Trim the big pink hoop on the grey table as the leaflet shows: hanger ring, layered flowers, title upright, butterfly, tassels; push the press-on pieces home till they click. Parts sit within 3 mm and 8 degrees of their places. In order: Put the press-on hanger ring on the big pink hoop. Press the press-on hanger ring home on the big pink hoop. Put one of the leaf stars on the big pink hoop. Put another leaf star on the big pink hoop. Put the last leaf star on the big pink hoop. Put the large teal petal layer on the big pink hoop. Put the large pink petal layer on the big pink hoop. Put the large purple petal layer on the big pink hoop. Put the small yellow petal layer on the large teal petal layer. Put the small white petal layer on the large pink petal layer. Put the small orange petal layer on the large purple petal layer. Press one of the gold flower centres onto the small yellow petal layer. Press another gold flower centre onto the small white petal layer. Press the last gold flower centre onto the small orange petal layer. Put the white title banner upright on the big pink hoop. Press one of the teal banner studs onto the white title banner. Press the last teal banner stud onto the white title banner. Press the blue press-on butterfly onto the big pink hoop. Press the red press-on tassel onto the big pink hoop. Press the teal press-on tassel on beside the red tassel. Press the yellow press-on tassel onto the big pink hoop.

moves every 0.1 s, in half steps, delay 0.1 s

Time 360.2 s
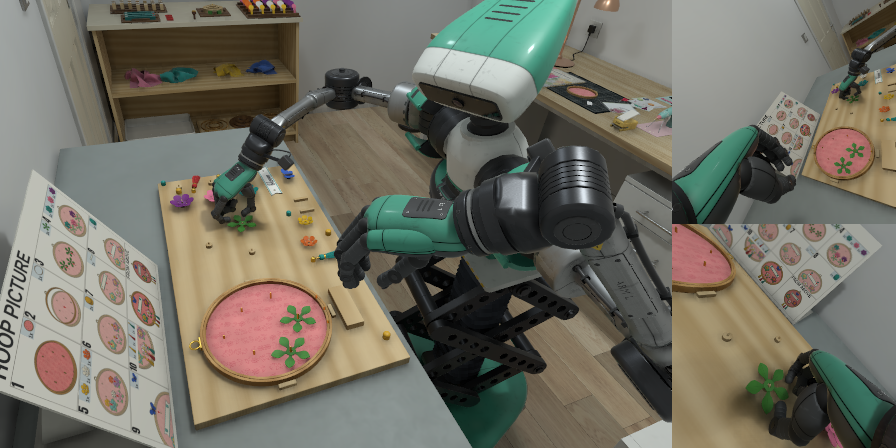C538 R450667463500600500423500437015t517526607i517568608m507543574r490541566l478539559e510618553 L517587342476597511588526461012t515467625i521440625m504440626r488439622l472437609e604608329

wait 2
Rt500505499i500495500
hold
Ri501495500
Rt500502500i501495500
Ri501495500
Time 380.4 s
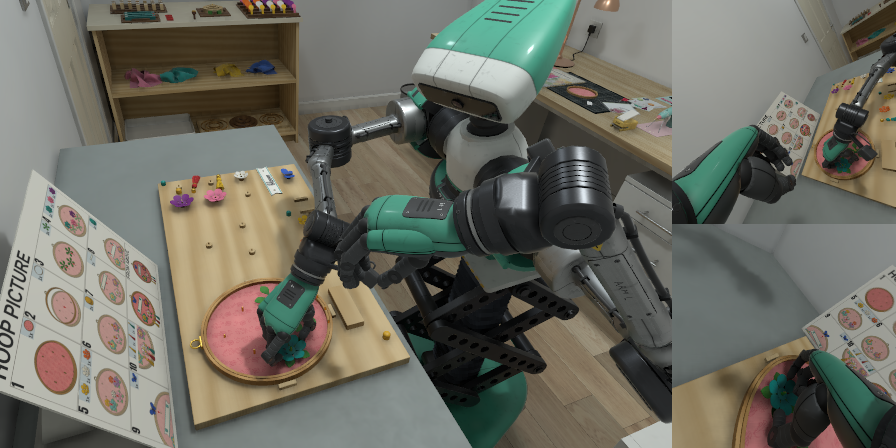C538 R490665372500600500438500422030t516516607i516578608m506544574r490541563l478540558e503619477 L517587341476597511588526461012t515467625i521440625m504440626r488439622l472437609e603608329

R498458510500506500500r500500502
R492462525500520500500l501499501
R484478539500532500500r500499501
R478488546500538500500r500499501e490484522
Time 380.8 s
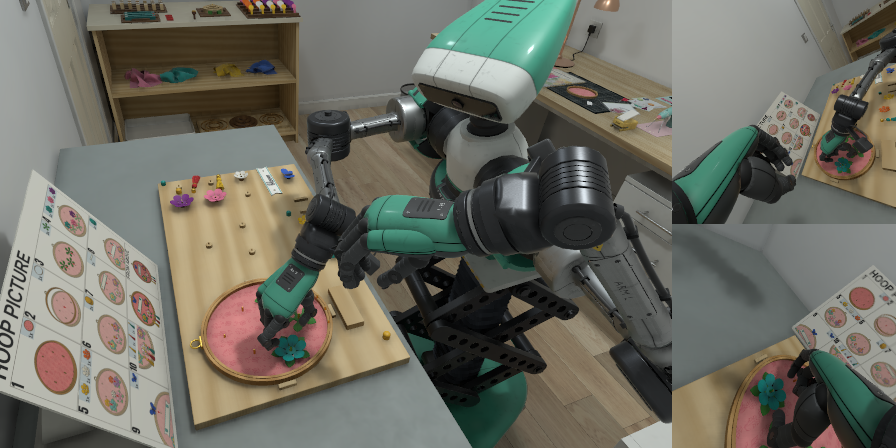C538 R489658375500600500430500428030t516516607i516579607m506544574r490541565l479539560e502616478 L517587341476597511588526461012t515467625i521440625m504440626r488439622l472437609e603608329

R480494546500540500500
R480498546500540498500
R480500546502538499500
R480498546502538500500
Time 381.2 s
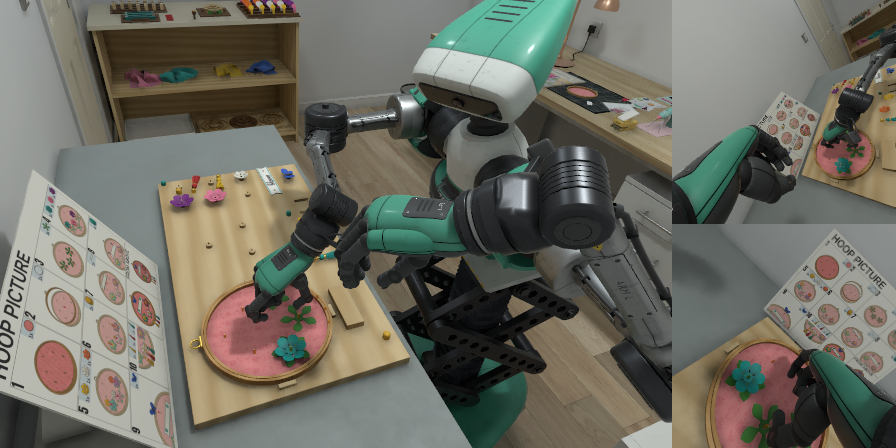C538 R484657385500600499413500451030t516516607i516579607m506544574r490540566l479539560e500614483 L517587342476597511588526461012t515467625i521440625m504440626r488439622l472437609e604608329

R480498546502538500500
R483500543500536500500
R485504535500530500500e497494512
R490512524502520500500
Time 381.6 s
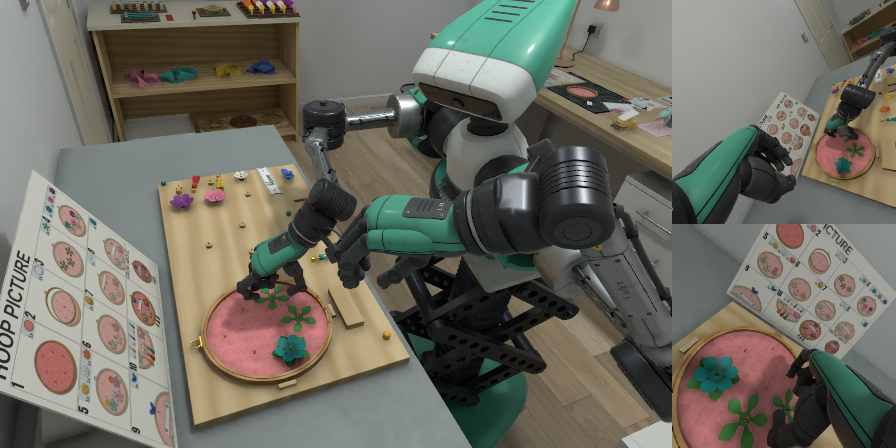C538 R480657395500600499403500477030t516516607i516579607m506544574r490540566l479539560e499614486 L517587342476597511588526461012t515467625i521440625m504440626r488439622l472437609e604608329

R495516511502510499500
R499514504
R500504502500502500500
hold
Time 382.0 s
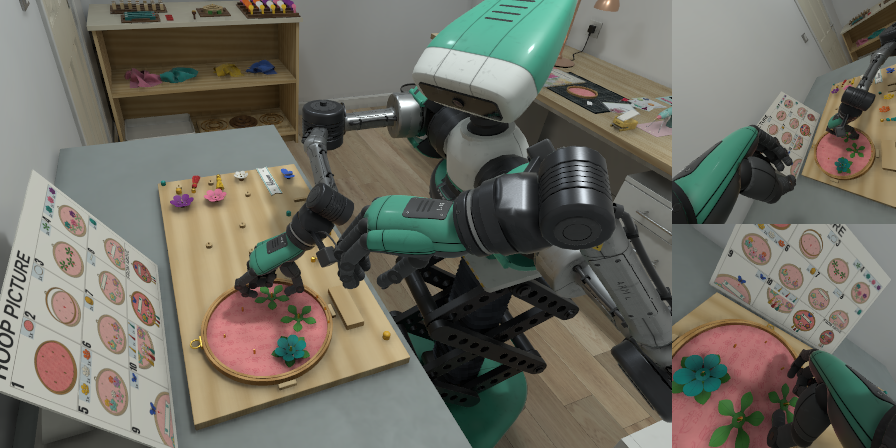C538 R479660397500600500401500483030t516516607i516579607m506544574r490540566l479539560e499614487 L517587341477597511588526461012t515467625i521440625m504440626r488439622l472437609e604608329

hold
hold
R498514500t501505499i501494500
R498526500t501510499i501489500
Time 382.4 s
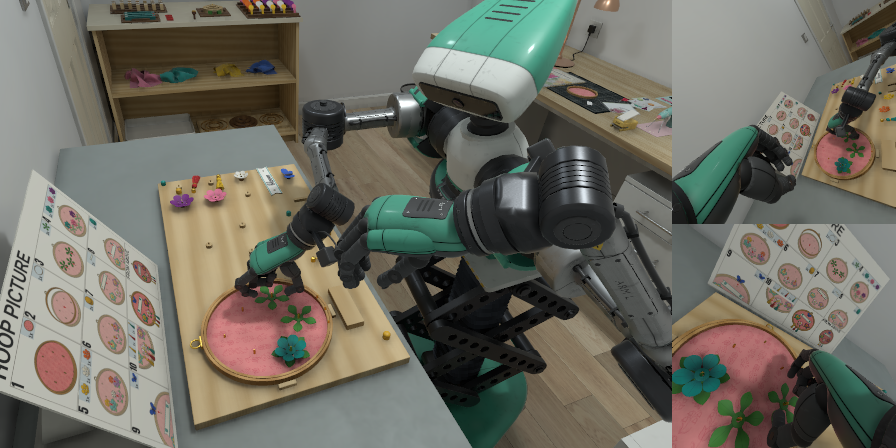C538 R479660397500600500401500484030t516516607i516579607m506544574r490540566l479539560e499614487 L517587342476597511588526461012t515467625i521440625m504440626r488439622l472437609e604608329

R498528500t500503500i500498500l500500499
R500524500i500499500l500501500
R502518500t500501500i500497500
R502510500
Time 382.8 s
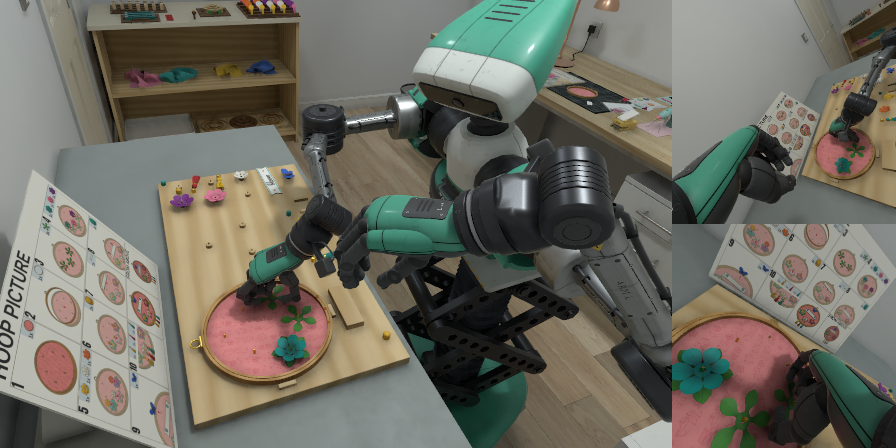C538 R478666397500600500401500484023t516520607i517573608m506544574r490540566l479539560e499617487 L517587341476597511588526461012t515467625i521440625m504440626r488439622l472437609e604608329

R500504500t501503500
Rt500501500l500499500
Rt500504499i500497499m500500499r500500499l500500498
Rt500500499i500499500m500500501r499500500l500499500
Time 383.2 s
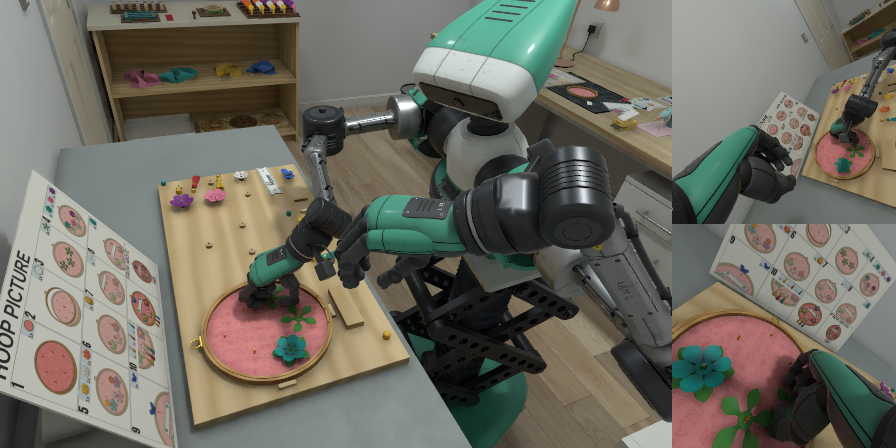C538 R478667397500600500401500484017t517524607i517568608m506544574r490540566l479539560e499618487 L517587342476597511588526461012t515467625i521440625m504440626r488439622l472437609e604608329

Rt500502499i500498499m500500499r500500499l500500499
Rt501500501i500501501m500500501r500500501l500500501
Rt500501501i500498501
Rt501504501i501496501
Rt500505500i500495500
Ri500495500
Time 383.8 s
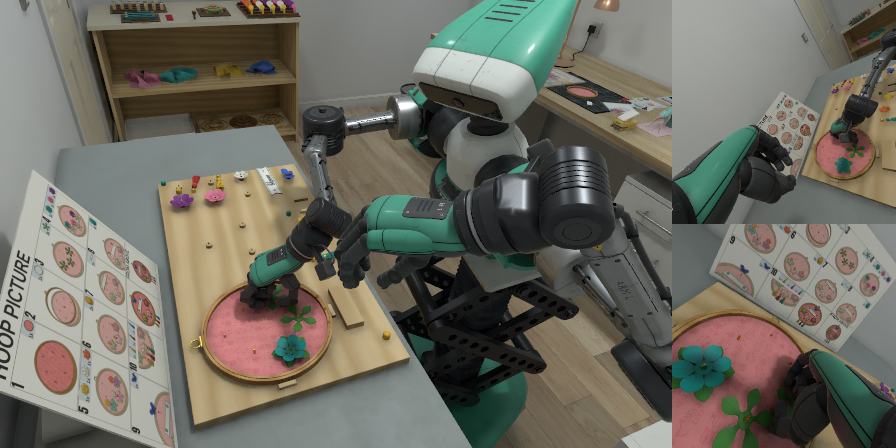C538 R478667397500600500401500484011t517528607i518564608m506544574r490540566l478539560e499618487 L517587342476597511588526461012t515467625i521440625m504440626r488439622l472437609e604608329

Rt500503500i500495500
Rt500502500i501495500
Rt500502500i501494500
Rt500503500i501494500
